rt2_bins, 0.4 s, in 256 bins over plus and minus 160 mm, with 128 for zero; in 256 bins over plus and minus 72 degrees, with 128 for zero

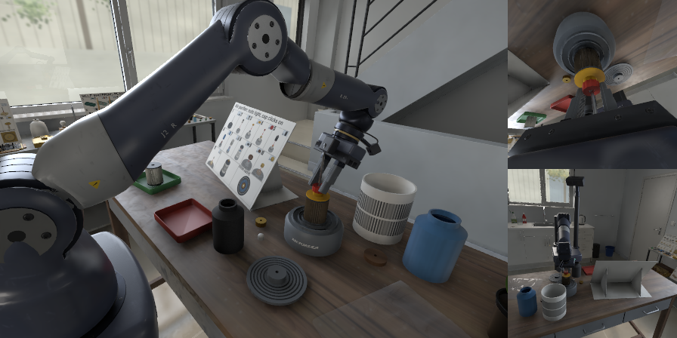R 582 -54 160, -46 11 -88, -25 -97 0, 30. Base. Camera 104 -372 438, 59 70 -40, 77 -64 3

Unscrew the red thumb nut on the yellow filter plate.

0 128 127 128 128 128 197 255 128 128 128
